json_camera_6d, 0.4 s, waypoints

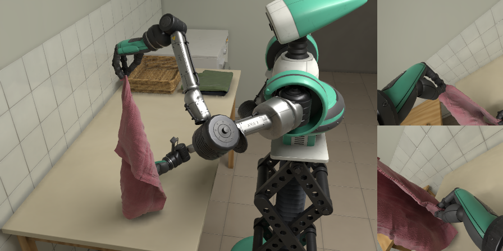R -167 231 1468, -19 69 -70, -98 -7 20, 0, tips 16 40 126, 22 52 126, 2 51 126, -13 47 121, -28 49 109. L -193 -162 1164, -29 78 55, 93 36 -1, 0, tips 15 -39 124, 21 -45 124, 8 -50 126, -13 -47 122, -28 -49 109. Base. Camera 1046, -4 -86 -52
{"right": {"position": [-0.167, 0.231, 1.468], "rotation": [-0.094, -0.718, -0.689, -0.977, -0.068, 0.203], "gripper": 0.000, "thumb": [0.016, 0.040, 0.126], "index": [0.022, 0.052, 0.126], "middle": [0.002, 0.051, 0.126], "ring": [-0.013, 0.047, 0.121], "little": [-0.028, 0.049, 0.109]}, "left": {"position": [-0.193, -0.162, 1.164], "rotation": [0.202, -0.510, 0.836, 0.934, 0.357, -0.008], "gripper": 0.000, "thumb": [0.015, -0.039, 0.124], "index": [0.021, -0.045, 0.124], "middle": [0.008, -0.050, 0.126], "ring": [-0.013, -0.047, 0.122], "little": [-0.028, -0.049, 0.109]}, "base": [0.000, 0.000, 0.000]}

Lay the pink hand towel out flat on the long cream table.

{"right": {"position": [-0.158, 0.180, 1.473], "rotation": [-0.112, -0.652, -0.750, -0.976, -0.069, 0.206], "gripper": 0.000, "thumb": [0.021, 0.085, 0.099], "index": [0.018, 0.026, 0.114], "middle": [0.005, 0.039, 0.119], "ring": [-0.013, 0.047, 0.121], "little": [-0.028, 0.049, 0.109]}, "left": {"position": [-0.197, -0.155, 1.168], "rotation": [0.211, -0.507, 0.836, 0.931, 0.365, -0.013], "gripper": 0.000, "thumb": [0.021, -0.079, 0.101], "index": [0.018, -0.025, 0.112], "middle": [0.005, -0.038, 0.119], "ring": [-0.012, -0.048, 0.122], "little": [-0.028, -0.049, 0.109]}, "base": [0.000, 0.000, 0.000]}
